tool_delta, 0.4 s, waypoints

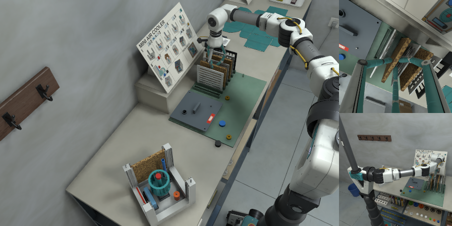R 174 1055 1187, 0 100 0, 51 0 86, 22, tips 0 -18 198, 15 9 198, -15 9 198. Base. Camera 1217, -5 78 63, 100 7 0

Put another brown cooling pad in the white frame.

R500500503500500500507t500497501i503502501m496502501 B500500500
